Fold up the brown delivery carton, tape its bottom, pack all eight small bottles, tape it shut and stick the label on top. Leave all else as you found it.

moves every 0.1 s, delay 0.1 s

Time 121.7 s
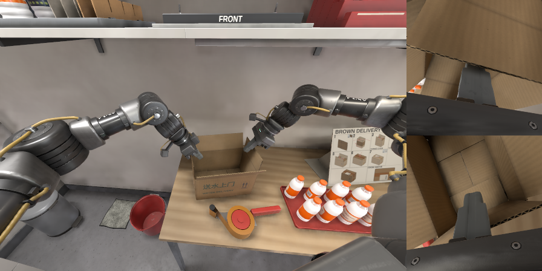C537 R551608360450586504507499600000e629541311 L491609353548586513472500596000e410551303 E483538

R529510504 L470510498
R529513504 L471513498
R526517503 L474517497
R524522502 L476522497
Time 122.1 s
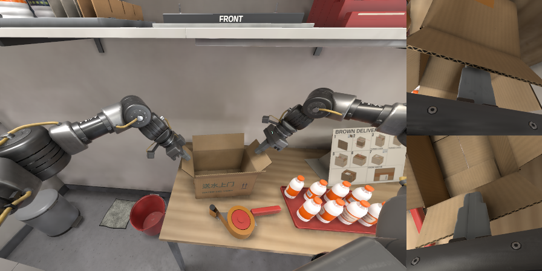C537 R562612361449586504506500600000e633544307 L480613352549586514473500596000e401554300 E483538

R518527502 L482528497
R512532502 L488533499
R505535502 L496536500e498519497
R499535501 L502535501e504517500
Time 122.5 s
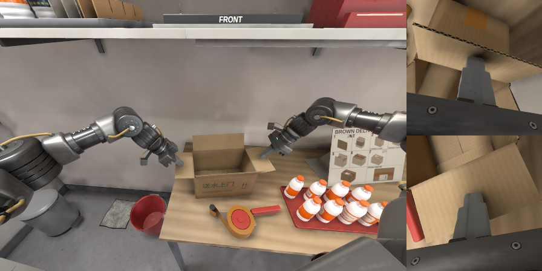C537 R568623362449586504506500600000e633548307 L474623352549586514473500596000e398561298 E483538

R493531500 L508531500
R491523499 L510524501
R497502500 L503503500
R506479501 L495479499
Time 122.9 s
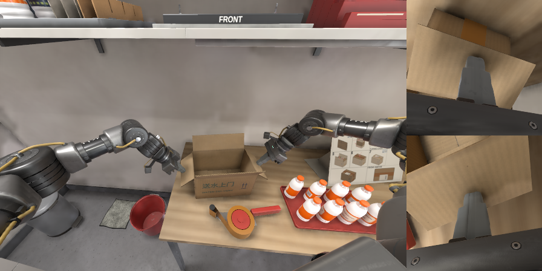C537 R566633361450586504507500600000e632550308 L476633352549586514472500596000e400566299 E483538

R507458501 L493458499
R503447499e503480493 L497449498
R497446499 L502447499
R494453499 L506453500
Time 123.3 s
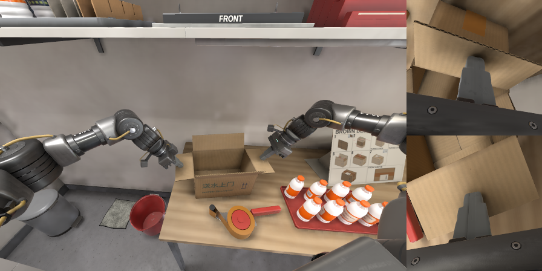C537 R568614362450586504507499600000e634544305 L474614352548587514472500596000e398554299 E483538

R494471500 L506471501
R497488500
hold
L500500500
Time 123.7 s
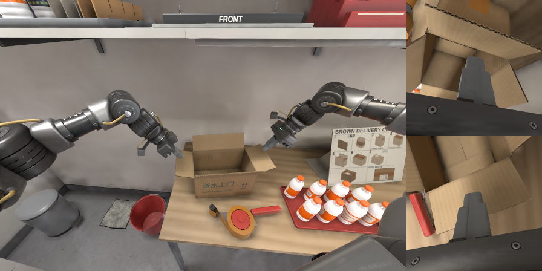C537 R567607361450586504507500600000e633541305 L476607351548587513472500596000e399550299 E483538

hold
hold
R503493492 L498486497
R506487482 L496471493
R510484466 L491453485e487467491
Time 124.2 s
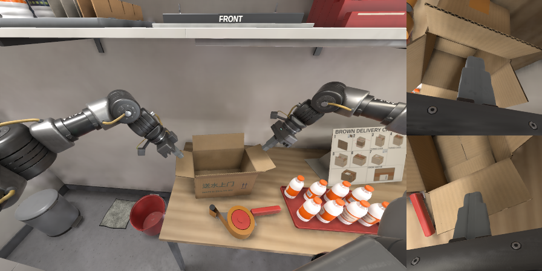C537 R567605359450586503507500600000e636542302 L475604351548587513472501596000e398547298 E483538

R514485453 L487443476e479456484
R516488446 L482440467e472449476
R516490447 L479446460e469454471
R513493456 L476452455e465466468
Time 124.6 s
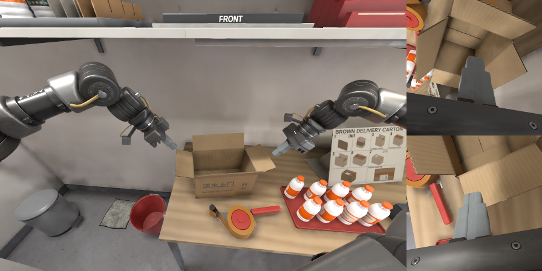C537 R573600342450586504507499600000e645548287 L469582341548587514472500596000e388529290 E483538

R509495468 L473457451e463468462
R504497483 L471463448e463473459
R501498493 L469468445e463479457
L469471443e463487456
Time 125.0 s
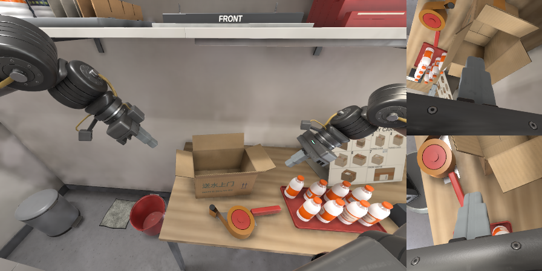C537 R576598330450586504507499600000e648552281 L459565321548586514472500596000e373518275 E483538

L468473442e464490453
L468474441
L469474441
L469472442
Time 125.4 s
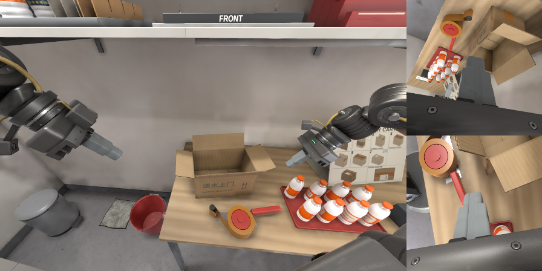C537 R576598330450586504507500600000e648552281 L445553295548586515472499596000e360514255 E483538

L470471445
L476474455e483494452
L483479468e490491460
L491487483e496492475
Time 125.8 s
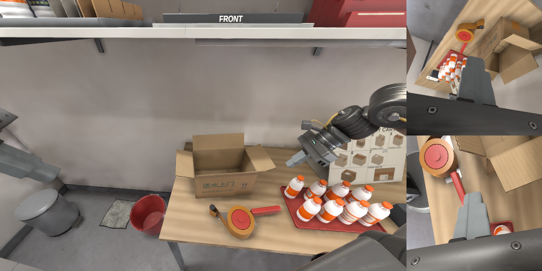C537 R576598330450586504507500600000e648552281 L435543278548586515472500596000e353512236 E483538

L497495494
hold
hold
L500500500
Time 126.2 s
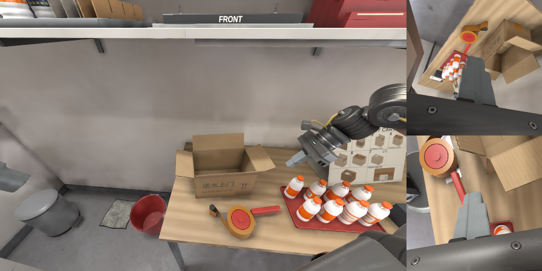C537 R576598330450586504507500600000e648552281 L434542276548587514472500596000e352511233 E483538

hold
hold
R500499499 L500499499
hold
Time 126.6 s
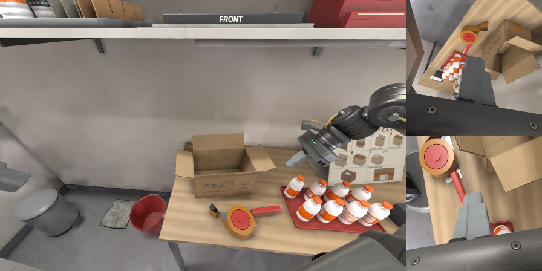C537 R576598330450586504507500600000e648552281 L434542276548587514472500596000e352511233 E483538

hold
hold
B496500505
B485500518
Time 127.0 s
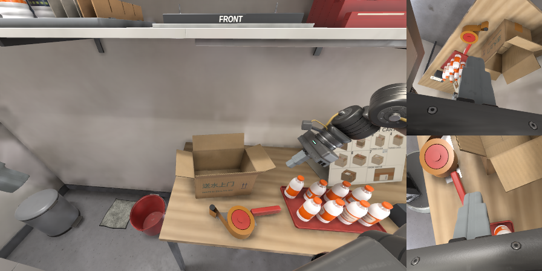C537 R576598330450586503507500600000e648552280 L434542275548587513472501596000e352511233 E483538

R499499499 B471499536
L500499493 B459498552
R499497494 B451497560
B449497561
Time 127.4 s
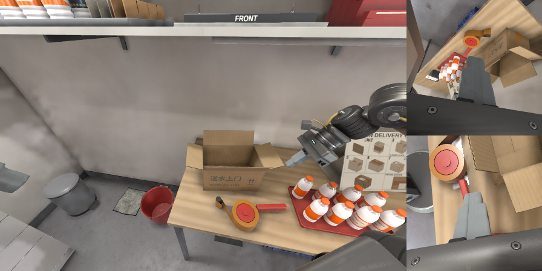C537 R576598330450587504507500600000e649552281 L434542275548586513472500596000e352511240 E483538

L501499499 B454498554
B464499542
B478499527
B494500513
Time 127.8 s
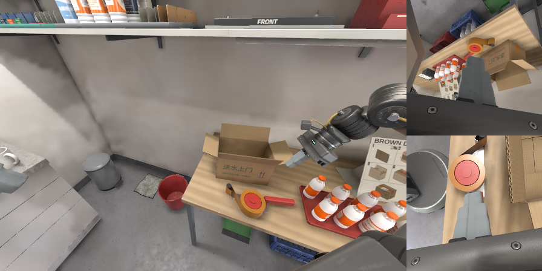C537 R576598331450586504507499600000e647552282 L433541275548587514472500596000e351511234 E483538

R500501503 L499502506 B509500513
R499501504 B523500526
L498501504 B534501544
B543502558
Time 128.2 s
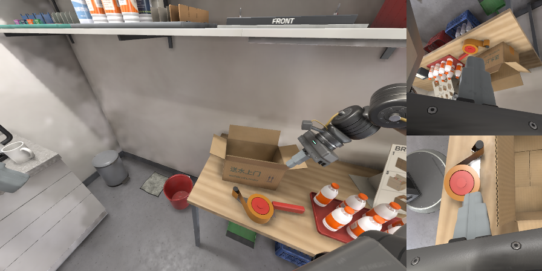C537 R576598330450586504507499600000e647552281 L434542276548587514472500596000e351511234 E483538

R496500502 B550503567
B553503568
B553503567
L500500499 B550503564
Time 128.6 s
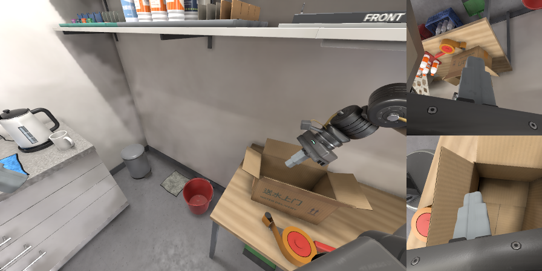C537 R576598330450586503507500600000e648552281 L434542275548587513472501596000e352511232 E483538

B544502556
B534501543
R501499497 B522501528
hold
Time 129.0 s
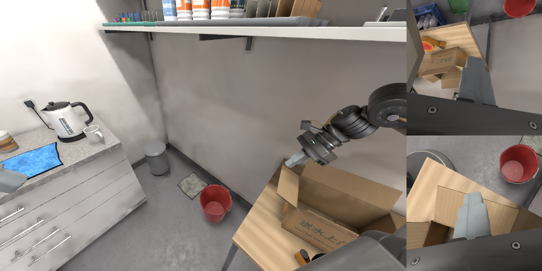C538 R576598330450587503506500600000e649551279 L434542275548586513472501596000e353511232 E483538

R504498495 L504498496 B502500497
B500500486
B500500478
R500501502 B499500471
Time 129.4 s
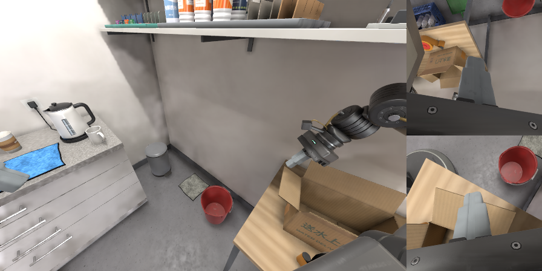C537 R576598330450586504507500600000e647552283 L434542276548587514472500596000e352511232 E483538

B500500463
B500500457
B500500449
R502500499 B500500442
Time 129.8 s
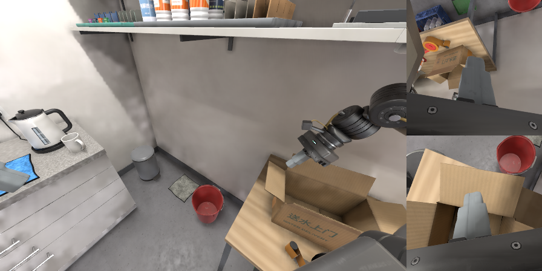C537 R576598330450587504507500600000e648552281 L434542276548587514472500596000e352511233 E483538

L501500501 B500500436
B500500433
B500500428
R500500499 B500500423
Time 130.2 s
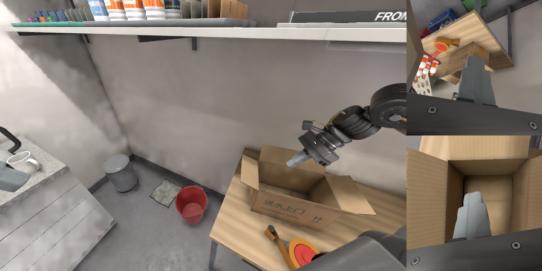C537 R576598330450586504507500600000e648552280 L434542276548587513472500596000e352511233 E483538

B500500421
R501500499 B500500418
B500500416
B500500417
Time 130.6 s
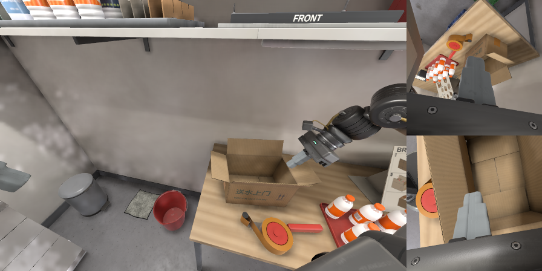C537 R577598330450586504507500600000e648552280 L434542276548587513472500596000e352511233 E483538

B500500416
B499500417
B499500419
B500500424
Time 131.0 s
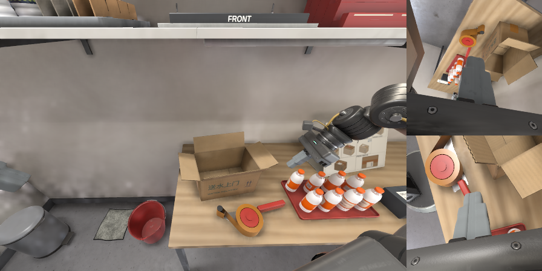C537 R577598330450586504507500600000e646552284 L434542276548587513472500596000e351511229 E483538

B501500427
B500500431
B500500437
B500500442
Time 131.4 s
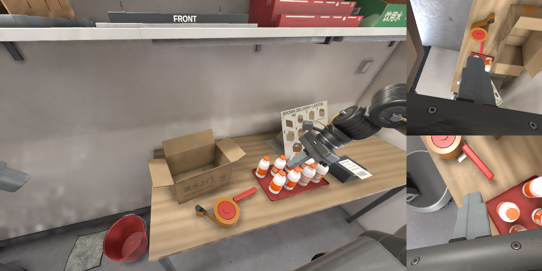C537 R577598330450586504507500600000e648552280 L434542276548587513472501596000e352511233 E483538

B500500449
R499500500 B500500456
B500500463
R498500501 B500500471
